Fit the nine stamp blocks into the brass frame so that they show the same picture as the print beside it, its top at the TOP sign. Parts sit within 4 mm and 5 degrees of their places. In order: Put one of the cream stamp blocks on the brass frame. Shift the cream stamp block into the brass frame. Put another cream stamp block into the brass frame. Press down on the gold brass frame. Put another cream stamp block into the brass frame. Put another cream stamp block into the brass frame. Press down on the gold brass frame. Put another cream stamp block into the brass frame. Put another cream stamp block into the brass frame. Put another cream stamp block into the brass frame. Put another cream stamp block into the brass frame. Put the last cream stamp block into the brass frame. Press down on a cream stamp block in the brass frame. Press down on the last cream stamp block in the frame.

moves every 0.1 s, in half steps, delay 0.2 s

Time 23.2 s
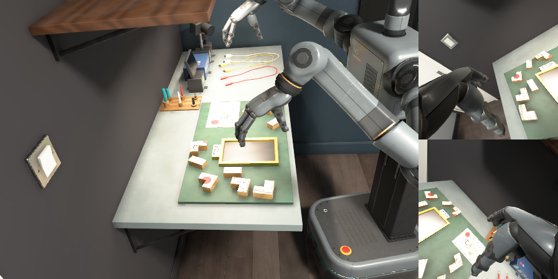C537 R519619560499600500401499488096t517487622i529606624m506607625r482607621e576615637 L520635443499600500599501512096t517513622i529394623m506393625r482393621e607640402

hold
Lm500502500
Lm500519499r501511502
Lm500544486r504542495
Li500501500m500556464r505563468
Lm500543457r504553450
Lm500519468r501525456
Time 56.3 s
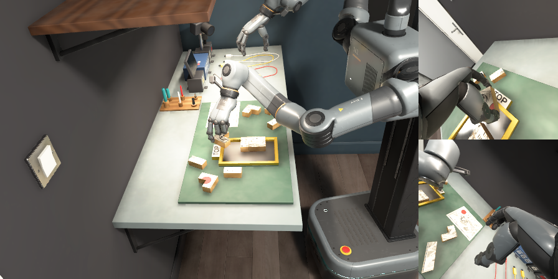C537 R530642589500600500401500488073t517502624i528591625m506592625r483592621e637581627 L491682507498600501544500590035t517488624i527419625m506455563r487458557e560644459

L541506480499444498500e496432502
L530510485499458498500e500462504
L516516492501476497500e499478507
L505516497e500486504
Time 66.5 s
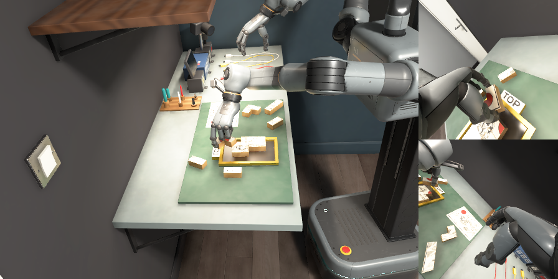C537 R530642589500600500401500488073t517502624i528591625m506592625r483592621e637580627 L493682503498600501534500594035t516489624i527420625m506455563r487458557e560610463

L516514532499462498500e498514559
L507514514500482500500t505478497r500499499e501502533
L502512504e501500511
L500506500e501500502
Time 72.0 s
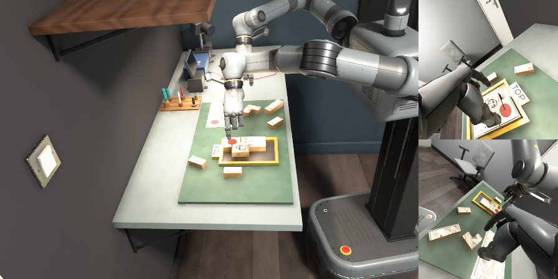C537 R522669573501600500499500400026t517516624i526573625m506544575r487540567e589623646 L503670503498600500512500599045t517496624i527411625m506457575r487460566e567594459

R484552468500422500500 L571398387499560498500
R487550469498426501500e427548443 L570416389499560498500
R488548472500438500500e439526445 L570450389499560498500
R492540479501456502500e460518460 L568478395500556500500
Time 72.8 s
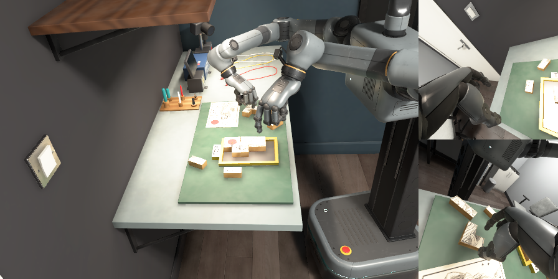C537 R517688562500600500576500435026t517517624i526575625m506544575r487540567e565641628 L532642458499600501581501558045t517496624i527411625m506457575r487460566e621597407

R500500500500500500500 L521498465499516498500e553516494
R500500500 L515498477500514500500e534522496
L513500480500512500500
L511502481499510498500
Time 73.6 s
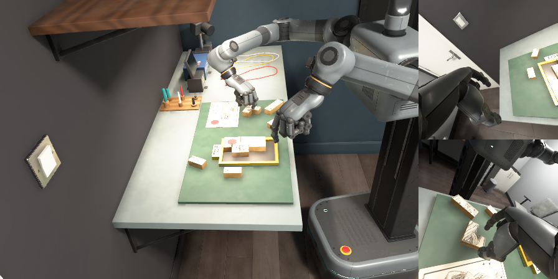C537 R517688562500600500576500435026t517517624i526575625m506544575r487540567e565641628 L541642444500600500594500535045t517496624i527411625m506457575r487460566e638614401

L512500479500510500500e512556496
L513500478500512500500e507558501
L525500465500520500500e519586506
R500500500 L535500449500528500500e531592513
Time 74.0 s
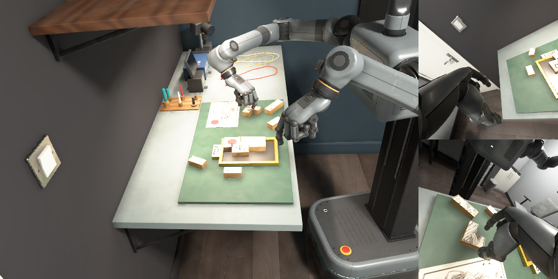C537 R517688562500600500576500435026t517517624i526575625m506544575r487540567e565641628 L543642440500600500596500528045t517496624i527411625m506457575r487460566e641627401

L530502456499522498500e530554512
L514500479e520510504
hold
hold
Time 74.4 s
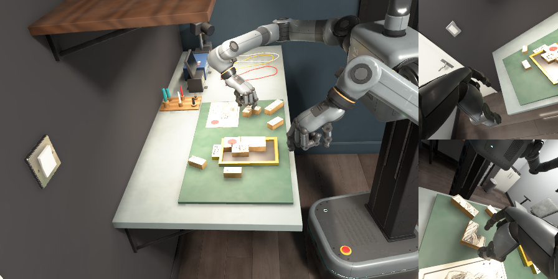C537 R517688562500600500576500435026t517517624i526575625m506544575r487540567e565641628 L549643431500600500599500512045t517496624i527411625m506457575r487460566e647639403

L498500501500500500500
hold
hold
hold
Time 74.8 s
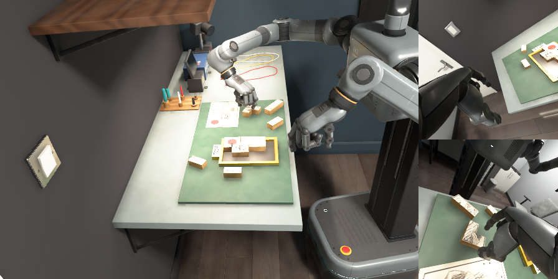C537 R516689562500600500576500435026t517517624i526575625m506544575r487540567e565641628 L549642431500600500599500512045t517496624i527411625m506457575r487460566e647639403

hold
R501506502
R503510501
R504510503
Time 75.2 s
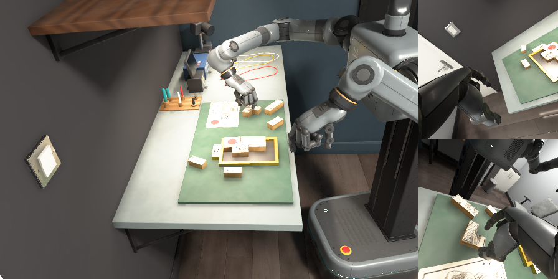C537 R517689562500600500576500435026t517517624i526575625m506544575r487540567e565641628 L549643431500600500599500512045t517496624i527411625m506457575r487460566e647639403

R504510503
R502510504
R501510502
R502510499
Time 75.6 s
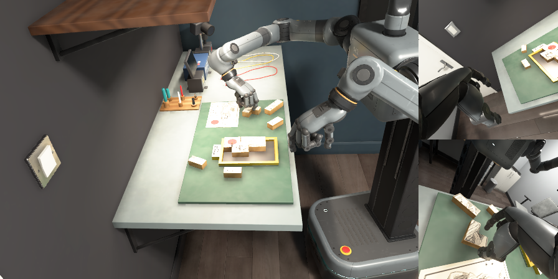C537 R517691563500600500576500435026t517517624i526575625m506544575r487540567e565642629 L549642431500600500599500512045t517496624i527411625m506457575r487460566e647639403

R502512499
R500512500501500502500
R500510500
R500508500
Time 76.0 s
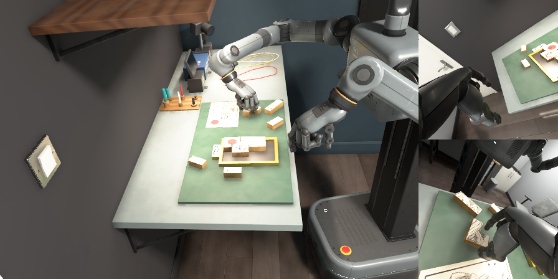C537 R517694563500600500576500435026t517517624i526575625m506544575r487540567e566643629 L549643431500600500599500512045t517496624i527411625m506457575r487460566e647639403

R500510500
R500510500
R501510502
R501510502
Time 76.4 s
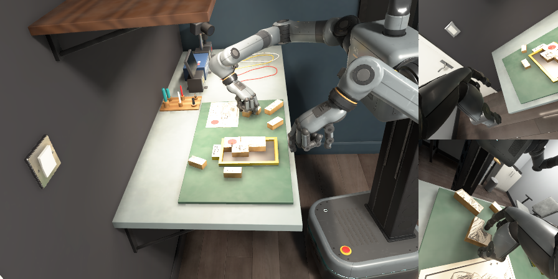C537 R517696563500600500576501435026t517517624i526575625m506544575r487540567e566644629 L549643431500600500599500512045t517496624i527411625m506457575r487460566e647639403

R500510500
R500508500
R500506500
R500500500
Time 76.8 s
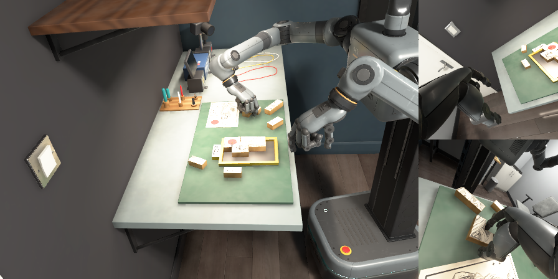C537 R517698563499600500576501435026t517517624i526575625m506544575r487540567e566645629 L549642431500600500599500512045t517496624i527411625m506457575r487460566e647639403

hold
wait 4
R500498500t500500499
R500494500
hold
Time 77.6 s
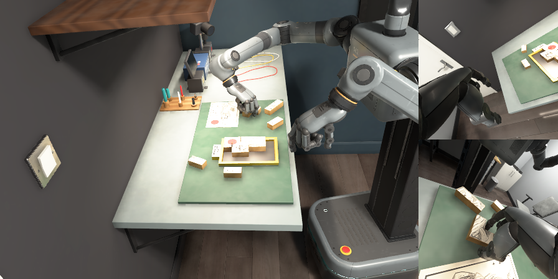C537 R517698563499600500576501435026t517517624i526575625m506544575r487540567e566645629 L549643431500600500599500512045t517496624i527411625m506457575r487460566e647639403

hold
hold
Rt500505500i500495500
Rt500511501i499490500
Ri499489500
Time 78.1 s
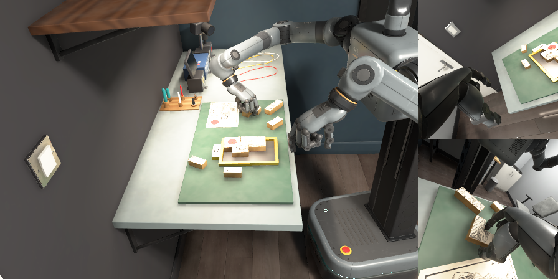C537 R517697563499600500576501435026t517517623i526575625m506544575r487540567e566644629 L549642431500600500599500512045t517496624i527411625m506457575r487460566e647639403

Rt500510500
Rt500500499i500499500
Rt501507498i500492498m500500498r500500498
Rt502514496i499484495m500500497r500500497
